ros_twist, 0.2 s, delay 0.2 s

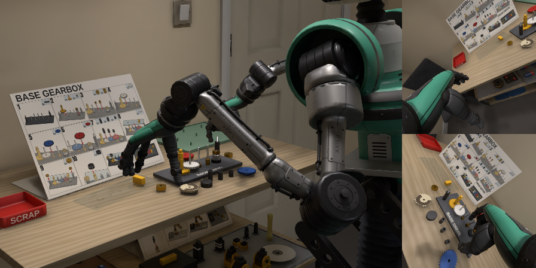R 463 -13 109, 1 0 -100, 95 33 1, 41, tips 15 8 125, 15 86 125, 6 43 75, -10 40 66, -21 39 59. L 315 456 174, 0 0 -100, -100 0 0, 96, tips 15 12 123, 21 -106 124, 4 -106 125, -13 -107 122, -28 -104 102. Base. Camera -413 1284 580, 57 -77 -28, -80 -59 0

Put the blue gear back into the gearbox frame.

right_twist: {linear: {x: -0.074, y: -0.054, z: -0.122}, angular: {x: -0.01, y: -0.01, z: 0.08}}
right_gripper: {position: 0.041}
right_thumb: {thumb_x: 0.000, thumb_y: 0.000, thumb_z: 0.000}
right_index: {index_x: 0.000, index_y: 0.000, index_z: 0.000}
right_middle: {middle_x: 0.000, middle_y: 0.000, middle_z: 0.000}
right_ring: {ring_x: 0.000, ring_y: 0.000, ring_z: 0.000}
right_little: {little_x: 0.000, little_y: 0.000, little_z: 0.000}
left_twist: {linear: {x: 0.000, y: 0.000, z: 0.000}, angular: {x: 0.00, y: 0.00, z: 0.00}}
left_gripper: {position: 0.096}
left_thumb: {thumb_x: 0.000, thumb_y: 0.000, thumb_z: 0.000}
left_index: {index_x: 0.000, index_y: 0.000, index_z: 0.000}
left_middle: {middle_x: 0.000, middle_y: 0.000, middle_z: 0.000}
left_ring: {ring_x: 0.000, ring_y: 0.000, ring_z: 0.000}
left_little: {little_x: 0.000, little_y: 0.000, little_z: 0.000}
cmd_vel: {linear: {x: 0.000, y: 0.000}, angular: {z: 0.00}}
